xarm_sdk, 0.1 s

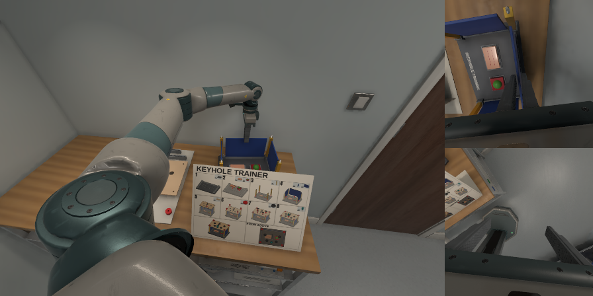R 467 -233 502, 0 0 -100, 0 -100 0, 128. L 691 509 159, 0 0 -100, 68 74 0, 12. Base. Head 47 41. Camera 114 63 723, 51 56 -66, 74 -68 0
right.set_servo_cartesian([467.2, -233.3, 501.5, -179.8, 0.1, 0.0])
right.set_gripper_position(850)
left.set_servo_cartesian([691.1, 508.7, 158.6, 180.0, -0.3, 137.4])
left.set_gripper_position(81)
base.move(0.0, 0.0, 0.0)
head.move(47.4, 41.0)

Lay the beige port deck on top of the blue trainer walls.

right.set_servo_cartesian([466.9, -233.6, 501.8, -179.8, 0.0, 0.0])
left.set_servo_cartesian([683.3, 512.3, 194.0, 180.0, -0.3, 136.6])
